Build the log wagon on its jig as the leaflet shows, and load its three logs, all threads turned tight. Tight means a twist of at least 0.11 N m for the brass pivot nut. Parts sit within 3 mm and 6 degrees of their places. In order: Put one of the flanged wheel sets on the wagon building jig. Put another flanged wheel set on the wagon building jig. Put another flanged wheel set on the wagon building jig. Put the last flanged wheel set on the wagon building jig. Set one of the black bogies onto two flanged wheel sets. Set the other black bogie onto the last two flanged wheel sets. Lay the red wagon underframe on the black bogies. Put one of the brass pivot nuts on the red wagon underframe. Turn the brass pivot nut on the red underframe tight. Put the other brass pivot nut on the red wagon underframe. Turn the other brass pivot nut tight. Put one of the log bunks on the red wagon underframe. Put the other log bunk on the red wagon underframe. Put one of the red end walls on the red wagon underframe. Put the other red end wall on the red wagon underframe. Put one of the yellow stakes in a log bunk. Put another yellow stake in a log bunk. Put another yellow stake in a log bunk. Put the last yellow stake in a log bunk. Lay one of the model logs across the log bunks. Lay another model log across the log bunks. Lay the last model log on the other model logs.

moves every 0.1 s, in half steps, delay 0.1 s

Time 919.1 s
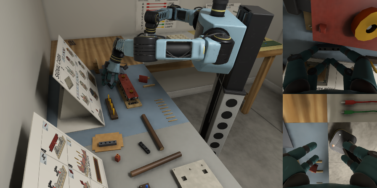C535 R519622535500600500595500532057t519463619i519536619m481536619r481464619e561573598 L458641474465591480550500413051t518531631i519464631m481496631r481507631e507567418

Lt500495500i500510499m500509496r500492497
L501492498i500509499
L501480498500498500500i500510499
L504458498500486500500t500495499i500509499m500508496r500493497
L510434498500464500500
L522418496499434502500
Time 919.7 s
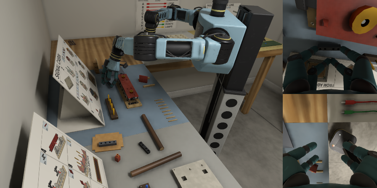C535 R518622535500600500595500532057t519463619i519536619m481536619r481464619e561573598 L459637474465591479553500415052t518532631i519464631m481496631r481508631e507566417

L539410494499404502500t500494499i500510499m500510496r500491496
L562418490499382502500t500492499i500512499m500512495r500489495
L580434484500370500500t500491499i500514498m500513494r500488494e501478533
L592458479498370499500t500490498i500516497m500514492r500486493e503472518
